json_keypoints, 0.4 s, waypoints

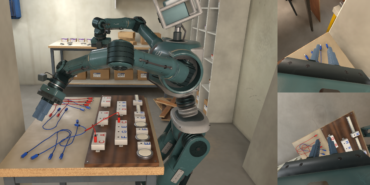R 405 -329 1138, -7 -25 -96, -97 25 0, 26. L 604 300 1028, 46 43 -78, 70 -72 1, 26. Base. Camera 285 1222 1432, -6 -95 -31, -100 6 3
{"right": {"points": [412.5, -298.2, 1253.9, 426.8, -334.6, 1138.2, 382.2, -322.9, 1138.2]}, "left": {"points": [549.3, 247.5, 1120.9, 620.0, 283.1, 1027.8, 588.0, 316.1, 1027.5]}, "base": [0.0, 0.0, 0.000]}

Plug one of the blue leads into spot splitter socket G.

{"right": {"points": [412.8, -298.2, 1253.7, 427.0, -334.6, 1138.0, 382.4, -322.9, 1138.0]}, "left": {"points": [571.2, 239.2, 981.7, 641.6, 305.8, 907.3, 602.8, 330.6, 907.1]}, "base": [-0.2, 0.1, 0.000]}
